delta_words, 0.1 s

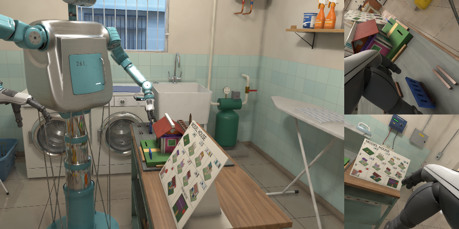R -467 319 985, 33 92 21, 94 -30 -18, 96, tips 15 -12 123, 21 106 124, 4 106 125. L -117 561 1807, 13 99 3, -20 0 98, 61, tips 15 5 125, 15 -98 125, 6 -44 74. Base. Camera 1450, 1 27 96, 100 -4 0

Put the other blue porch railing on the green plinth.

R right 0t500500500 L down 3 tipaway 0 close 1t500498500i500502500m500500500 B500500500
